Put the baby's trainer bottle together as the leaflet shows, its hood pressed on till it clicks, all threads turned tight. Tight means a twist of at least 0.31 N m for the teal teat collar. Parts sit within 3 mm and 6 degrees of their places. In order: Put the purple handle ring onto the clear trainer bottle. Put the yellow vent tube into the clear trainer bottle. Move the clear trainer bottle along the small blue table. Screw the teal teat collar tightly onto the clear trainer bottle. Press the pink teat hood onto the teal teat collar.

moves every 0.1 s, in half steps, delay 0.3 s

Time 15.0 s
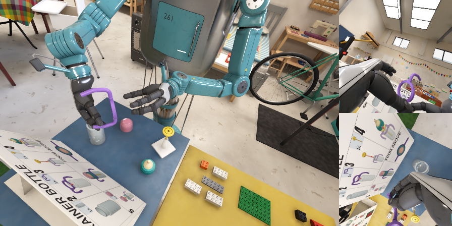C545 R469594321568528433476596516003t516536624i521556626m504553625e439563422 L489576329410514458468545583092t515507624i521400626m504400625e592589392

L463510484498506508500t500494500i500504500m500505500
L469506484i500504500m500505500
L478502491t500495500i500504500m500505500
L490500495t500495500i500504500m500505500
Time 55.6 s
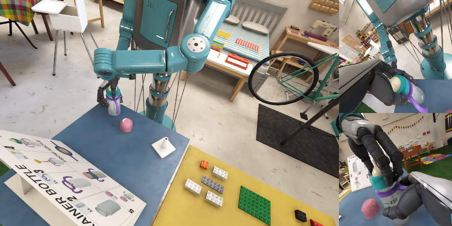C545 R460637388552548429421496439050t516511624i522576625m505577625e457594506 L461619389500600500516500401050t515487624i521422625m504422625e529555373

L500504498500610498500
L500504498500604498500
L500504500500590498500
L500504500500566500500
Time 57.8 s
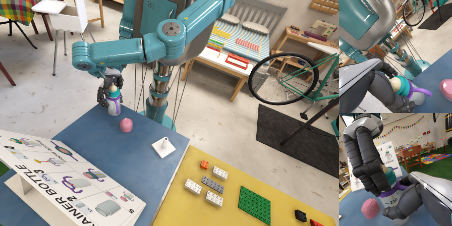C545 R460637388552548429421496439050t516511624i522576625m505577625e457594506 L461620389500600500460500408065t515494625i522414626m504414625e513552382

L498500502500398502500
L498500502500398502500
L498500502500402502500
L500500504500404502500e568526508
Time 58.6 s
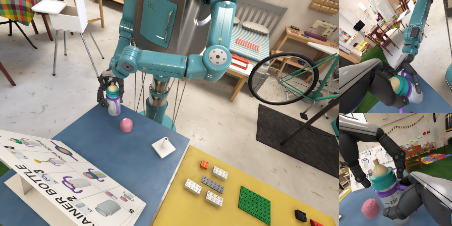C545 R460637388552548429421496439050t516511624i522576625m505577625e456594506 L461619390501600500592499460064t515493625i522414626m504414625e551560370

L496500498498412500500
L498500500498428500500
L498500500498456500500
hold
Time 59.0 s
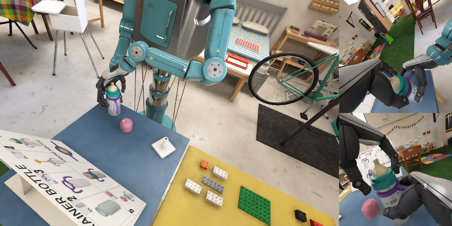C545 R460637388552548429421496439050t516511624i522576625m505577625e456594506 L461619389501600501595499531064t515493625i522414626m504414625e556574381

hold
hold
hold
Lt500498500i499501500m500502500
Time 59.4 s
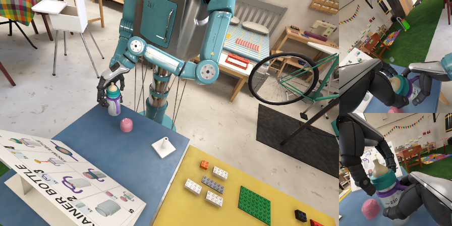C545 R460637388552548429421496439050t515511624i522576625m505577625e457594506 L460619389500600501583500555064t515493625i522414626m504414625e553580388

Lt500496500i499504500m500505500
Lt500496500m500505500
Lt500496500i500504500m500505500
L500500500498500500500t500496500i500504500m500502500
L500500500498504502500t500496500i500504500m500499500
L500500500500528500500t499500500i500500499m500501500
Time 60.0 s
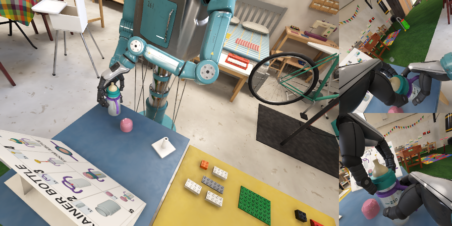C545 R460637388552548429421496439050t515511624i522576625m505577625e457594506 L460619389500600500584500555056t516489625i521417626m504418625e552580388

L500500500500558500500t500488499i500508499m500506499
L500502500500586500500t501474495i500517497m500511497
L502502500502602498500t502465491i500523496m500513497
L502500498502602500500
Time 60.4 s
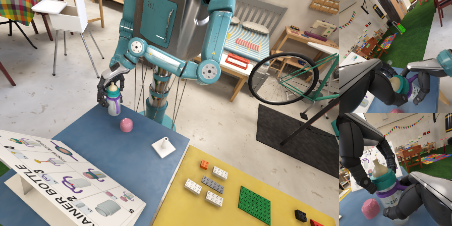C545 R460637388552548429421496439050t515511624i522576625m505577625e457594506 L460619390500600499591500542054t516488625i521419625m504419626e554579387

L502500498502598500500t502465490i499524495m501515497
L500500498502596500500
L500500498502598500500
L500500498502602500500
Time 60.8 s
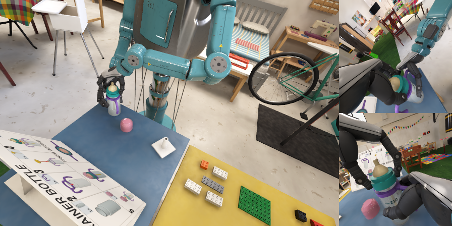C545 R460637388552548429421496439050t516511624i522576625m505577625e457594506 L461620390500600499598499481050t516485624i522421625m503420625e555567375

L500500500500606500500
L500500500500610500500
L500500500500612498500e384468528
L498500500500612498500
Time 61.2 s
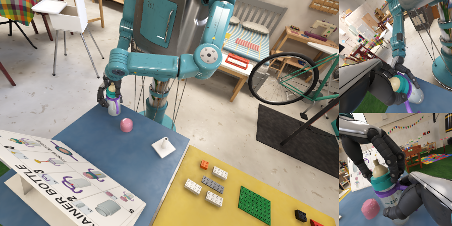C545 R460637388552548429421496439050t516511624i522576625m505577625e457594506 L461620389500600499553500415050t516486624i521421625m503421625e543561372

L498500500500610498500
L500500500498610498500e401464559
L500500500498610498500
L498498500498602498500
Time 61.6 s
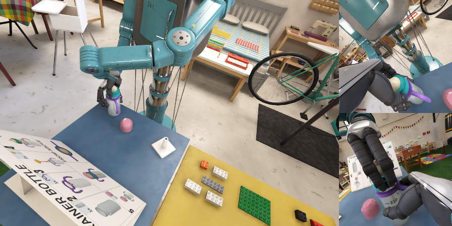C545 R460637388552548429421496439050t516511624i522576625m505577625e457594506 L461620389499600500485500401050t516486624i521422625m503421625e520555378

L498498500498588498500
L500500500500562498500
L500500500500530498500
hold
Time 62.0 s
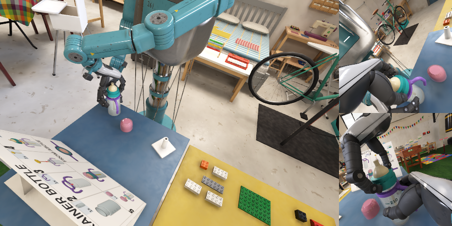C545 R460637388552548429421496439050t515511624i522576625m505577625e457594506 L461620389499600500415499447050t516486624i521422625m504421625e503549390

hold
L500498502t500472494i499517497m501510498
Lt500490499i500506499m500504499
Lt500501500i500499500m500499500
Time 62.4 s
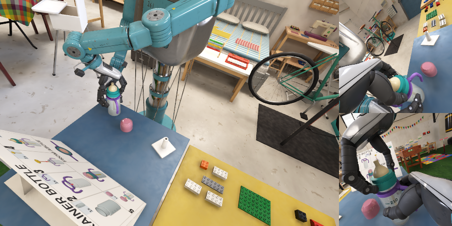C545 R460637388552548429421496439050t515511624i522576625m505577625e457594506 L461620389500600500406500465050t516486624i521422625m504421625e501549392

L502498500500496498500t500501500i500499500m500499500
L502498500500474498500t500501500i500498500m500498500
L500498500498446500500t500501500i500498500m500498500
L500500500498422500500t500505500i500495500m500495500
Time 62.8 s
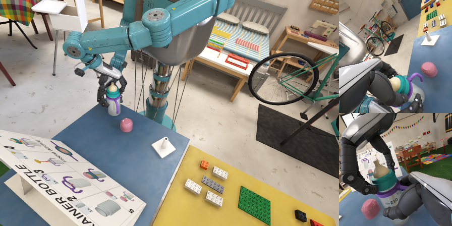C545 R460637388552548429421496439050t515511624i522576625m505577625e457594506 L461620389500600500406500465053t517488624i522420625m504420626e501549392

L502502500500408500500t499506500i500494500m500495500e551512451
L502502500500400502500t499503500i499497500
L500500500500398502500t499500500
L500500500502398500500t499498500
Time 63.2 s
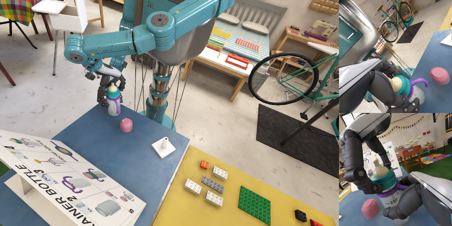C545 R460637388552548429421496439050t515511624i522576625m505577625e457594506 L461619389501600499430500428061t516492624i522416625m504416626e504550389

L500500500502400500500e599524455
Rt496537492 L500500500500400502500
L500500500500400502500
L500502500500398502500
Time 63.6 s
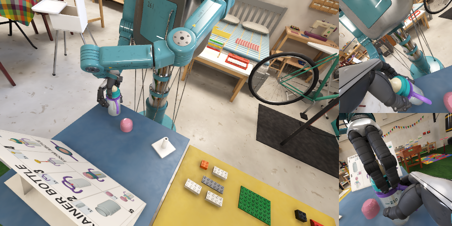C545 R460637388552548429421496439050t515511624i522576625m505577625e456594506 L461619389501600499498499400064t515493624i521414625m504414626e521555377

L498502500500398502500
L498502502500402502500
L498500504500404502500e561544525
L498500502500404502500e548564545
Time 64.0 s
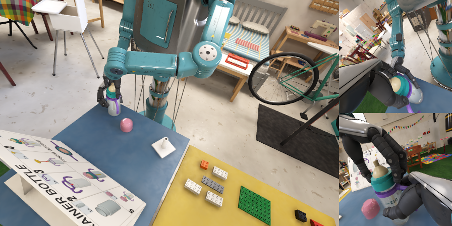C545 R460637388552548429421496439050t515511625i522576625m505577625e456594506 L461619389502600499567498425064t515493624i521414625m504414626e542559371

L498500498498400502500
L498500498498398502500
L496500498498400502500
L498500500498412502500
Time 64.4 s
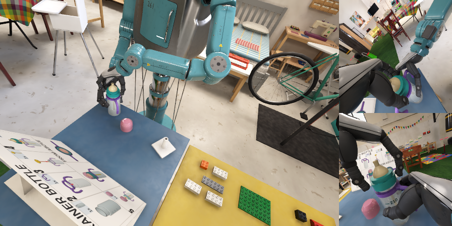C545 R460637388552548429421496439050t515511625i522576625m505577625e456594506 L461620390502600500599498488064t515493624i521414625m504414626e554567375

L498500500498428502500
L500502500498456500500
hold
hold
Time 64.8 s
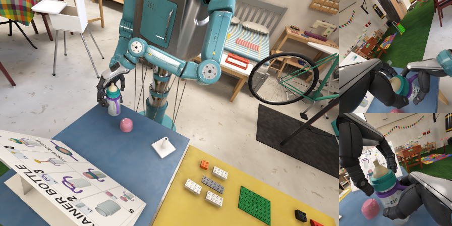C545 R460637388552548429421496439050t515511625i522576625m505577625e456594506 L460619390500600500585500553064t515493624i521414625m504414626e554578386

hold
Lt500498500i500502500m501503500
L498500498t500495500i500505500m501505500
Lm500505500
L498502498t500495500i500505500m500505500
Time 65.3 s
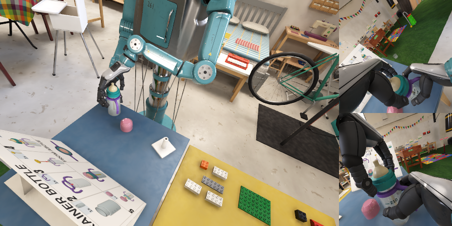C545 R460637388552548429421496439050t515511625i522576625m505577625e456594506 L461619389500600499577500564063t515493624i521414625m504414626e551581391

Lt500496500i500505500m500506500
L500502498502504500500t500500499i501500500m500501500
L500502498502526500500t501487499i500507499m500504499
L500502500500554498500t502473495i500516497m500508497
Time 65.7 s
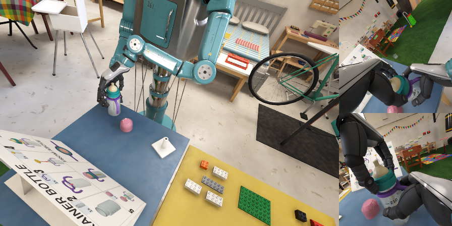C545 R460637388552548429421496439050t515511625i522576625m505577625e456594506 L460619389500600499577500563054t515489624i521419625m504419626e551581391

L500502500500580498500t502464492i499522496m500512497
L502502500502594500500i499522496
L502502500502598500500t502464491i499524495m501514497
L502502500502598500500
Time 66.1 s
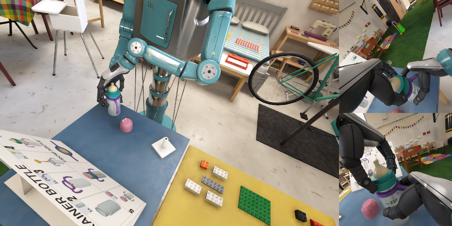C545 R460637388552548429421496439050t515511625i522576625m505577625e457594506 L460620389501600500588500547051t516487624i521421625m504420625e553579387

L500502498502598500500t501464490
L500502498504598500500
L500502498502600500500
L500502498502602500500
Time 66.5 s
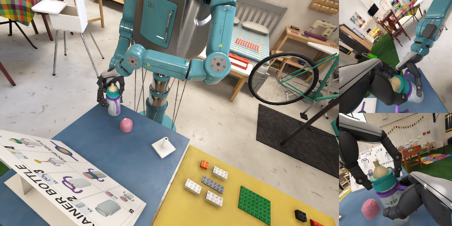C545 R460637388552548429421496439050t515511625i522576625m505577625e457594506 L461620389501600499595499470050t516486624i521421625m504421625e554567375

L500502500502604500500
L500500500502604498500
L500500500500604498500
L500500500500604500500
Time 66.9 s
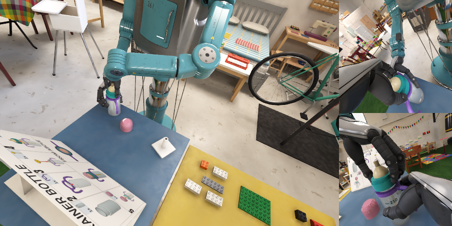C545 R460637388552548429421496439050t516511625i522576625m505577625e457594506 L461620389500600499558499419050t516486624i521421625m504421625e542561372

L500500500500604498500
L500502500500604498500
L500500502500604498500e413464559
L500500502500604498500
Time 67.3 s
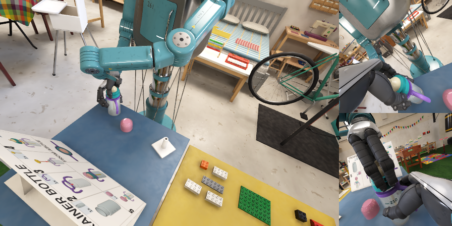C545 R460637388552548429421496439050t516511625i522576625m505577625e457594506 L461620389499600500477500403050t516486624i521421625m504421625e521556378

L500500500500592498500
L500500500500576498500
L500500500498548498500
hold
